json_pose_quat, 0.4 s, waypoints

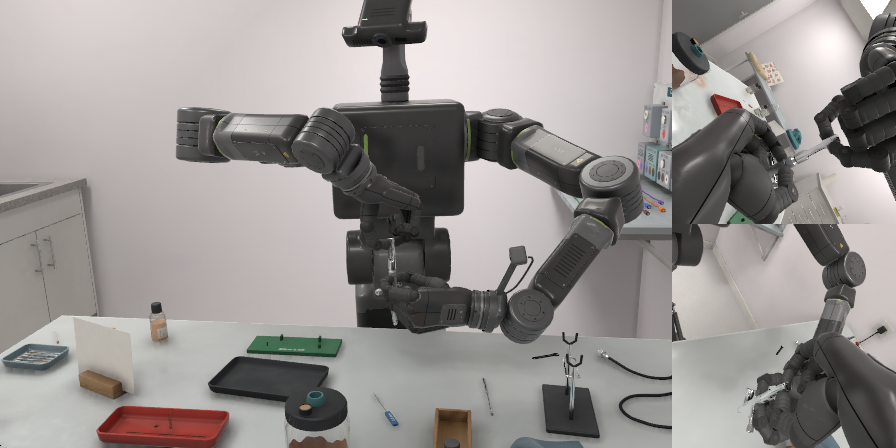R 446 -29 225, -6 7 -100, -48 87 9, 0, tips 17 35 106, 20 56 108, 7 44 67, -10 40 59, -21 40 54. L 436 -40 176, -65 -73 21, -75 67 2, 0, tips 18 -36 106, 19 -55 108, 7 -45 62, -11 -43 55, -23 -42 51. Base. Camera 1377 -72 502, -97 -5 -24, -4 100 -4
{"right": {"position": [0.446, -0.029, 0.225], "rotation": [0.019, 0.249, -0.967, -0.043], "gripper": 0.000, "thumb": [0.017, 0.035, 0.106], "index": [0.020, 0.056, 0.108], "middle": [0.007, 0.044, 0.067], "ring": [-0.010, 0.040, 0.059], "little": [-0.021, 0.040, 0.054]}, "left": {"position": [0.436, -0.040, 0.176], "rotation": [0.714, 0.264, -0.569, 0.312], "gripper": 0.000, "thumb": [0.018, -0.036, 0.106], "index": [0.019, -0.055, 0.108], "middle": [0.007, -0.045, 0.062], "ring": [-0.011, -0.043, 0.055], "little": [-0.023, -0.042, 0.051]}, "base": [0.000, 0.000, 0.000]}

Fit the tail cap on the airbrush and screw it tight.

{"right": {"position": [0.448, -0.031, 0.225], "rotation": [0.013, -0.037, -0.998, -0.040], "gripper": 0.001, "thumb": [0.018, 0.043, 0.102], "index": [0.020, 0.048, 0.104], "middle": [0.007, 0.044, 0.064], "ring": [-0.010, 0.041, 0.058], "little": [-0.021, 0.041, 0.051]}, "left": {"position": [0.437, -0.040, 0.176], "thumb": [0.020, -0.055, 0.095], "index": [0.024, -0.035, 0.090], "ring": [-0.010, -0.044, 0.056], "little": [-0.022, -0.042, 0.050]}, "base": [0.000, 0.000, 0.001]}
